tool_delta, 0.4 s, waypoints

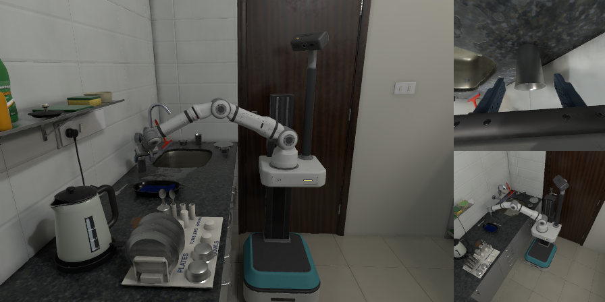R -477 491 1509, -42 71 57, -81 0 -59, 72. Base. Camera 1419, 0 29 96, 100 2 0

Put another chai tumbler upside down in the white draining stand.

R500501565500500500500 B500500500
